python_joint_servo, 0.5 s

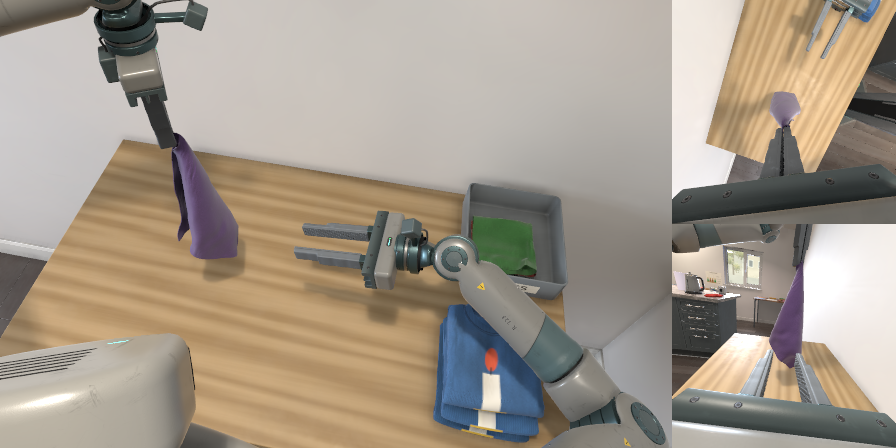R joints 46 43 -55 115 -66 40 -51, 518 10 223, -1 98 -21, 100 1 0, 40. L joints 118 44 -90 108 115 -102 10, 524 230 410, 0 0 -100, -83 -55 0, 2. Torso joints 718. Base. Camera 55 -149 961, 57 13 -81, 26 -97 2
right.servo_j([0.802, 0.749, -0.963, 2.013, -1.158, 0.706, -0.890])
right.gripper.move(0.040)
left.servo_j([2.052, 0.776, -1.563, 1.886, 2.009, -1.786, 0.176])
left.gripper.move(0.002)
torso.move(0.718)
base.move(0.000, 0.000, 0.000)

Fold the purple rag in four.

right.servo_j([0.803, 0.750, -0.963, 2.014, -1.160, 0.705, -0.890])
left.servo_j([2.087, 0.771, -1.611, 1.878, 2.024, -1.761, 0.515])
left.gripper.move(0.005)
